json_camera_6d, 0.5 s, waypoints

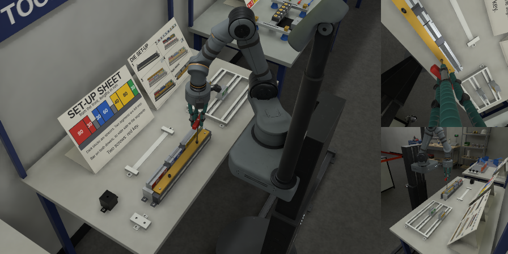R 27 -22 1727, -1 68 73, -91 -31 27, 27. Base. Camera 2295, 0 -68 -73
{"arm": {"position": [0.027, -0.022, 1.727], "rotation": [-0.410, 0.665, -0.624, -0.912, -0.310, 0.269], "gripper": 0.027}, "base": [0.000, 0.000, 0.000]}

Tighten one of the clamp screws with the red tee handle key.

{"arm": {"position": [0.031, -0.025, 1.732], "rotation": [-1.000, -0.020, 0.011, 0.022, -0.734, 0.679], "gripper": 0.017}, "base": [0.000, 0.000, 0.000]}
